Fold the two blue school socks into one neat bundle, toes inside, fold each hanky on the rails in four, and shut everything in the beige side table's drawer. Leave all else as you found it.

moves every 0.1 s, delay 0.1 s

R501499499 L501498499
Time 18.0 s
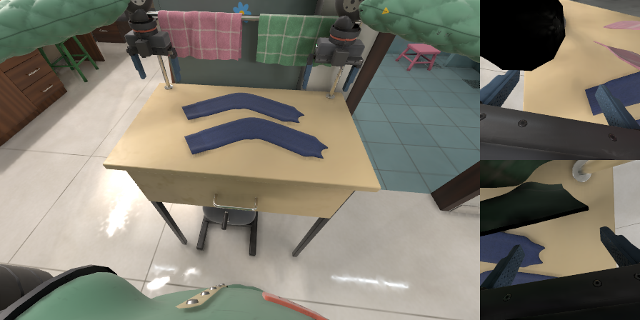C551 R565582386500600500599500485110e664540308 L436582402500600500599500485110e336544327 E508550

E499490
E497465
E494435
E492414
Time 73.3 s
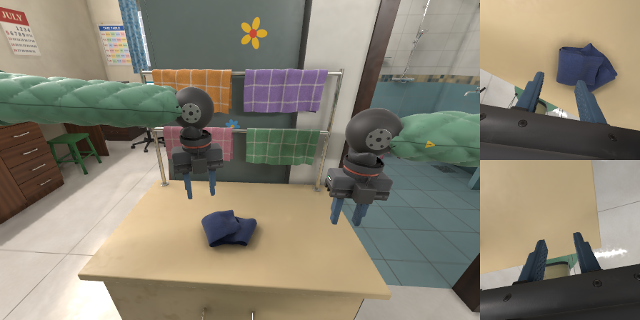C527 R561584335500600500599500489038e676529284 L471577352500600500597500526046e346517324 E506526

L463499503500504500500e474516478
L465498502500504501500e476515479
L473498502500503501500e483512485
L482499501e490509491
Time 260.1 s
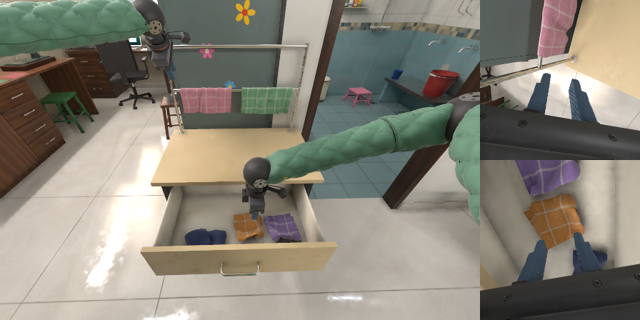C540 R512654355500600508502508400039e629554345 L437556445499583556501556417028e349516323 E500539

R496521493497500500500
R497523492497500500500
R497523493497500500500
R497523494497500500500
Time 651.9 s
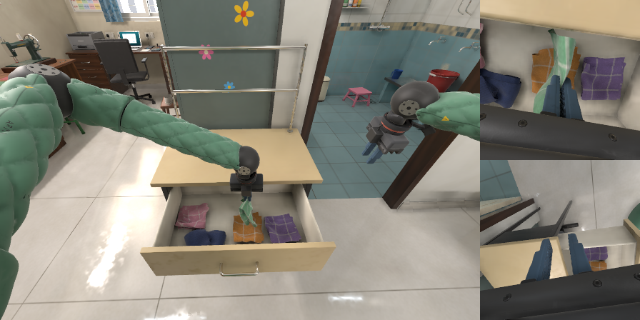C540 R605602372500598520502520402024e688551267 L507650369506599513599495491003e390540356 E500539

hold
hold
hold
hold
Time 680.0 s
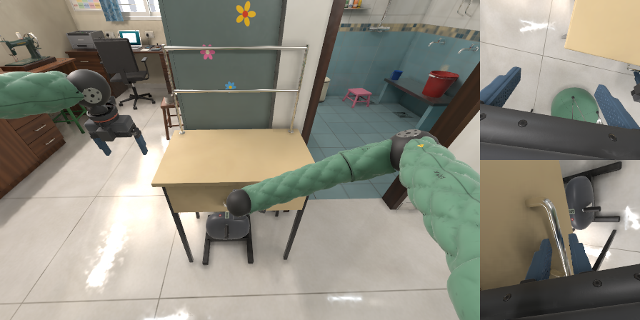C540 R500673380499582558502558418026e616578350 L409597375500599513600499502108e317529282 E500539

R501488492
R501489492
R500486490
R501482488500500500507
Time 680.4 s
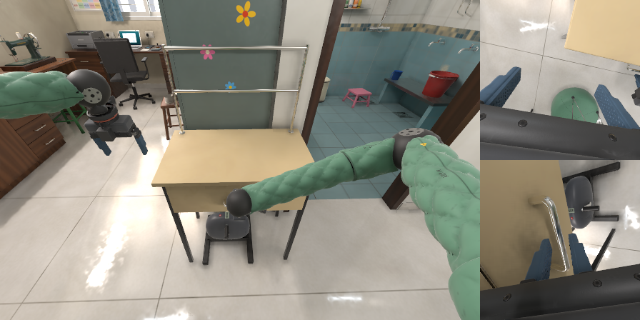C540 R500669377499582558502558418026e617576350 L409597375500599513600499502108e317529282 E500539

R502478484499500500500
R504476481496501500517e505487500
R508474479494501500500e510484498
R513473478493500500510e514483495
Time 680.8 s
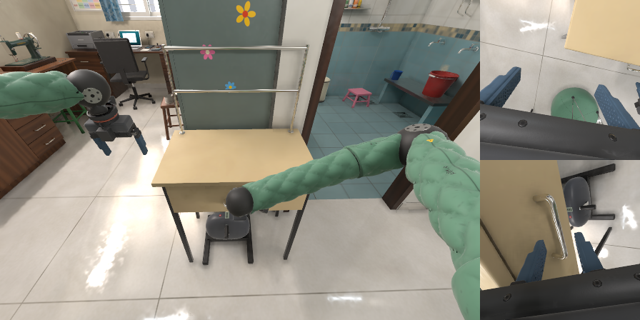C540 R500660370499584555501555416043e620571349 L409598375501599513600499502108e317529282 E500539

R517474479492500500500e521483492
R521475480491500500508e522481490
R522476483492501500500
R523478487492501500505
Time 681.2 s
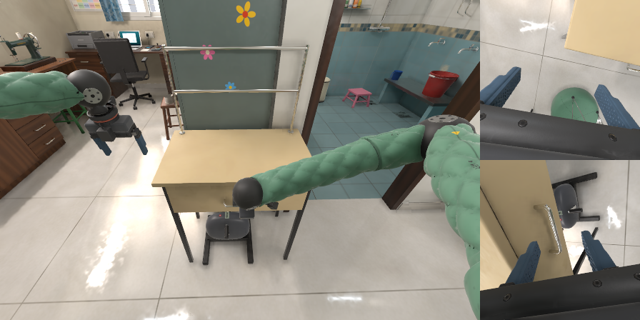C540 R508650362499589545501545411061e629563345 L409597375500599513600499502108e317529282 E500539

R524479491494500500500
R524481492496500500504
R526481493497500500500
R526482494497500500505e526487482
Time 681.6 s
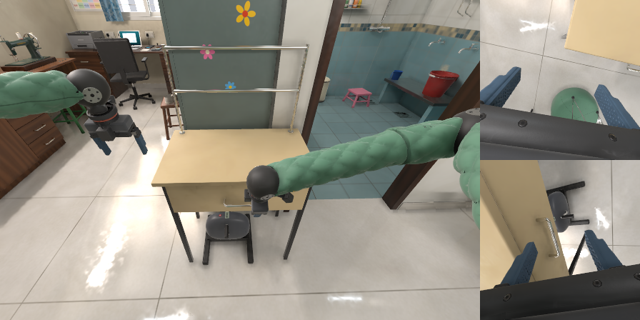C540 R517641358499592538501538408070e641557338 L409597375501599513600499502108e317529282 E500539

R528483495e526486480
R530483495498500500504
R531485494497500500500
R532485495498500500505
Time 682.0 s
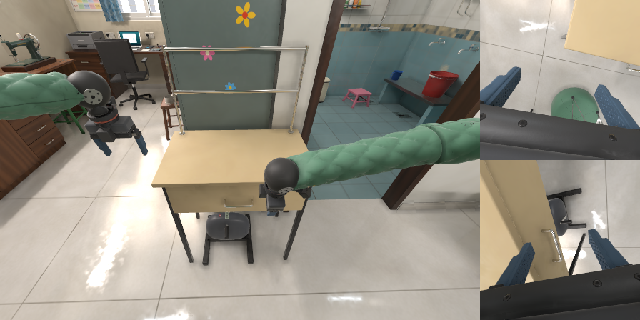C540 R529636356499594535501535406079e653553328 L409598375501599513600499502108e316530282 E500539

R533485495498500500500
R534485495498500500504e528490469
R535485496498500500500
R535485496497500500504
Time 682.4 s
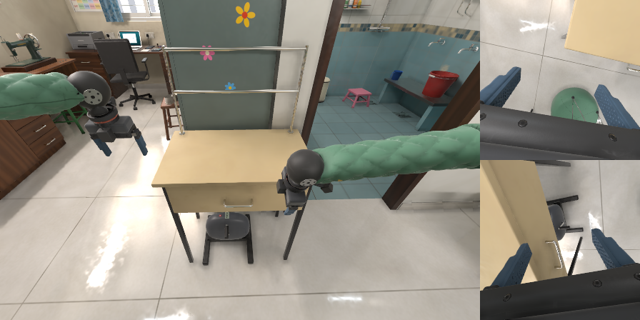C540 R542629354499595532501532405088e665548314 L408598375501599513600499502108e316530282 E500539

R534485497
R535486497498500499505
R534486497498500499500
R534486497497500500504e520495466
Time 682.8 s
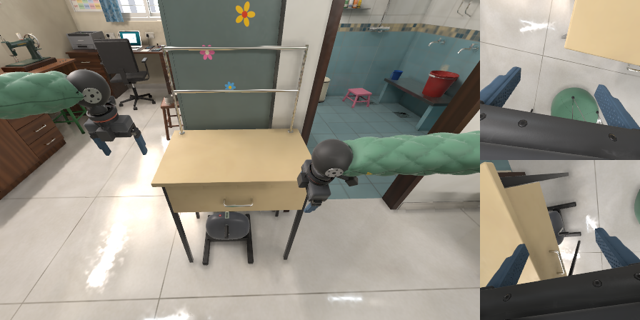C540 R556623353499596529501529404097e676547298 L408597376501599513600499502108e316530282 E500539

R532486497497500500500
R532485498
R531485499498501500500
R531485501498501500505
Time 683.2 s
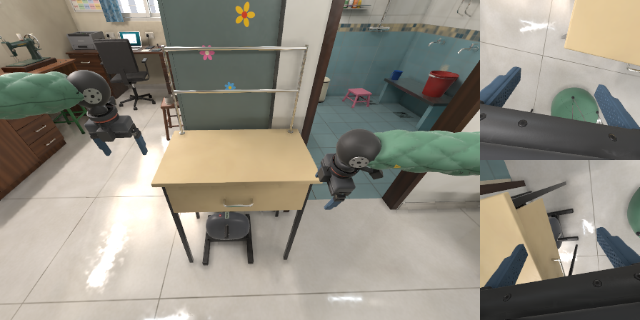C540 R570618352499597526501526403101e684547283 L408598376501599513600499502108e316530283 E500539

R531485502
R531485503499500499500
R531485504498500499500
R530486506498500500503
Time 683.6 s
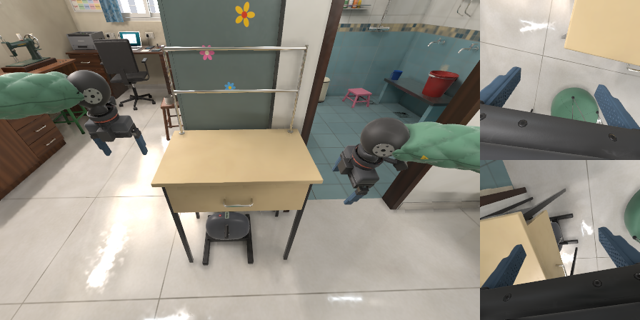C540 R582612354499597524501524403106e688548271 L408598376500599513600499502108e316530283 E500539

R528487506e505498482
R525488505499500500500
R519489504
R513493503
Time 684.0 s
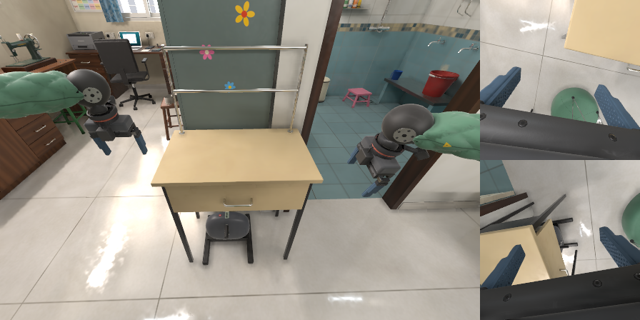C540 R593606356499598521501521402109e691547262 L408597376500599513600499502108e316529283 E500539

R507496501
hold
hold
hold
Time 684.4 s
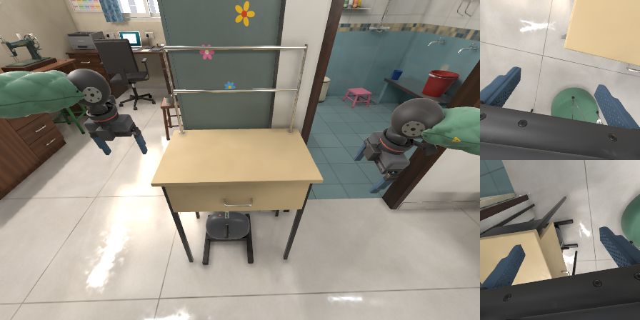C540 R596605357499598521501521402109e691547261 L408597376500599513600499502108e316529283 E500539

hold
hold
R499499499
hold
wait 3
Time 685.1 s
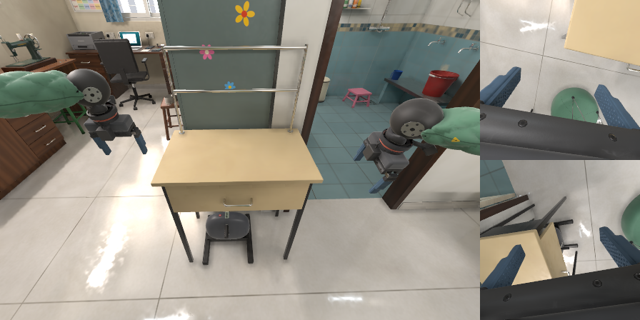C540 R596605357499598521501521402109e691547261 L408597376500599513600499502108e316529283 E500539

hold
hold
hold
hold
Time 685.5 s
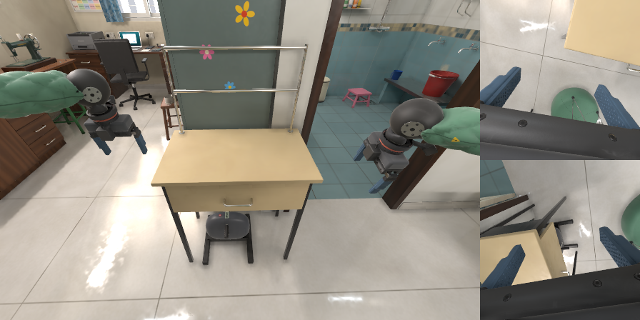C540 R596605357499598521501521402109e691547261 L408597376500599513600499502108e316529283 E500539

hold
hold
hold
hold
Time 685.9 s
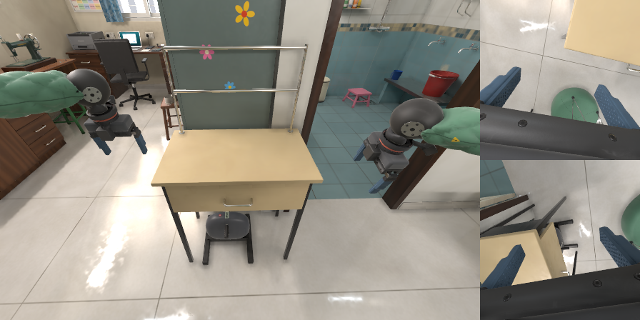C540 R596605357499598521501521402109e691547261 L408597376500599513600499502108e316529283 E500539

done
